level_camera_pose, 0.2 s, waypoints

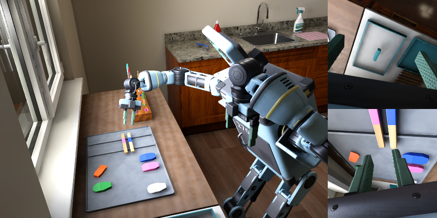R -231 777 1332, -12 83 -54, 91 31 27, 30. L 216 518 789, 0 100 0, 38 0 -92, 110. Base. Camera 903, -3 47 88, 100 6 0
R442694583488583446591531527030 L554630447500600500538500408110 B500500500

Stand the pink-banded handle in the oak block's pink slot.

R436701583502587451596511524030
